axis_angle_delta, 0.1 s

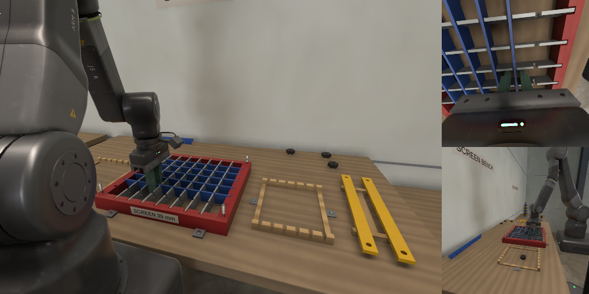R 370 65 29, 0 0 -100, -100 -1 0, 20. Base. Camera -61 -279 345, 88 30 -36, 31 -95 -2

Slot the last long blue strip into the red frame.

position: 0.0 0.0 0.4
base: 0.0 0.0 0.0
